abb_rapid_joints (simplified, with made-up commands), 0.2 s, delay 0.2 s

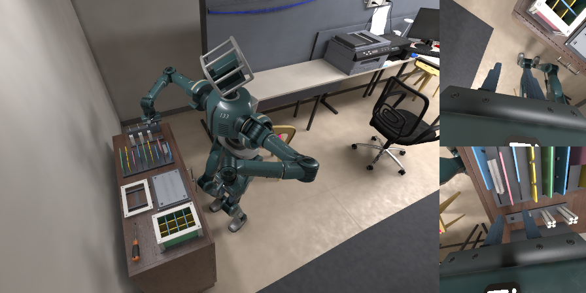R joints 98 93 -103 126 87 -86 -37, 313 -393 964, -1 0 -100, 94 -34 -1, 36. L joints 138 75 -125 123 -74 94 -136, 349 330 1078, 0 0 -100, 0 -100 0, 44. Torso joints 422. Base. Camera 741 727 1975, -46 -52 -72, -75 67 -1
T_ROB_R: MoveAbsJ [97.6,93.4,-102.7,126.1,86.9,-86.4,-37.5], v10, fine, tool0;
T_ROB_R: g_MoveTo 36.1;
T_ROB_L: MoveAbsJ [138.3,75.4,-125.3,122.7,-74.3,93.9,-135.7], v10, fine, tool0;
T_ROB_L: g_MoveTo 43.8;
Set_torso [422.1];
Set_base [0.0,0.0,0.0];

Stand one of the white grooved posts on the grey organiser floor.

T_ROB_R: MoveAbsJ [93.5,97.4,-103.1,113.3,85.7,-81.6,-54.0], v300, fine, tool0;
T_ROB_R: g_MoveTo 36.0;
Set_base [0.0,-0.2,0.0];
